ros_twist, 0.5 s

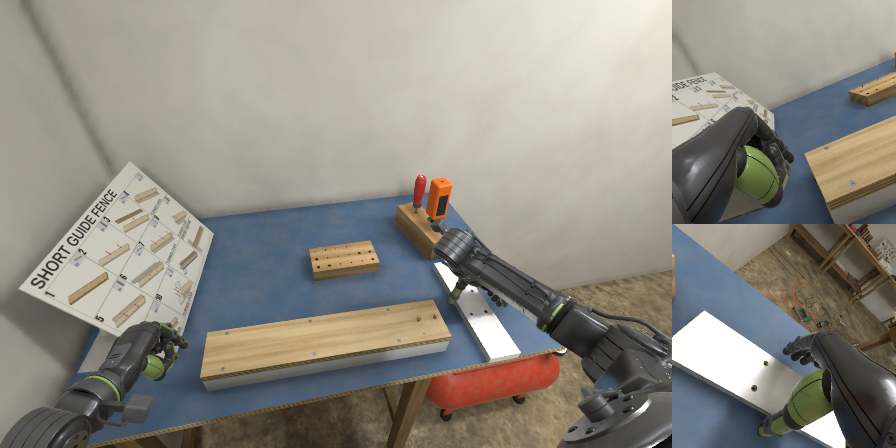R 378 -555 831, 0 0 -100, -28 -96 0, 92, tips 15 -6 124, 21 100 125, 4 100 125, -13 101 122, -28 99 105. L 507 73 908, 30 -47 -83, -85 26 -46, 0, tips 21 -44 80, 17 -48 124, 6 -44 75, -10 -40 66, -22 -38 59. Base. Camera 99 -41 1448, 69 -35 -63, -45 -89 0

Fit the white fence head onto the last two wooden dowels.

right_twist: {linear: {x: 0.001, y: 0.000, z: -0.028}, angular: {x: 0.00, y: 0.00, z: 0.00}}
right_gripper: {position: 0.092}
right_thumb: {thumb_x: 0.000, thumb_y: 0.000, thumb_z: 0.000}
right_index: {index_x: 0.000, index_y: 0.000, index_z: 0.000}
right_middle: {middle_x: 0.000, middle_y: 0.000, middle_z: 0.000}
right_ring: {ring_x: 0.000, ring_y: 0.000, ring_z: 0.000}
right_little: {little_x: 0.000, little_y: 0.000, little_z: 0.000}
left_twist: {linear: {x: 0.000, y: 0.000, z: 0.000}, angular: {x: 0.00, y: 0.00, z: 0.00}}
left_gripper: {position: 0.000}
left_thumb: {thumb_x: 0.000, thumb_y: 0.000, thumb_z: 0.000}
left_index: {index_x: 0.000, index_y: 0.000, index_z: 0.000}
left_middle: {middle_x: 0.000, middle_y: 0.000, middle_z: 0.000}
left_ring: {ring_x: 0.000, ring_y: 0.000, ring_z: 0.000}
left_little: {little_x: 0.000, little_y: 0.000, little_z: 0.000}
cmd_vel: {linear: {x: 0.000, y: 0.000}, angular: {z: 0.000}}
